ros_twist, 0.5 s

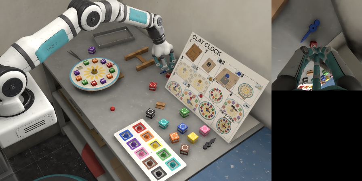R 796 51 841, 17 -29 -94, -13 -95 27, 9, tips 0 -12 147, 11 -4 147, 7 10 147, -8 10 147, -11 -4 147. Base. Camera -1 -877 1838, 39 61 -69, 82 -57 -3

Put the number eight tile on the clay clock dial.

twist: {linear: {x: 0.020, y: -0.010, z: -0.025}, angular: {x: 0.00, y: 0.00, z: 0.00}}
gripper: {position: 0.007}
thumb: {thumb_x: 0.000, thumb_y: 0.000, thumb_z: 0.000}
index: {index_x: 0.000, index_y: 0.000, index_z: 0.000}
middle: {middle_x: 0.000, middle_y: 0.000, middle_z: 0.000}
ring: {ring_x: 0.000, ring_y: 0.000, ring_z: 0.000}
little: {little_x: 0.000, little_y: 0.000, little_z: 0.000}
cmd_vel: {linear: {x: 0.000, y: 0.000}, angular: {z: 0.000}}
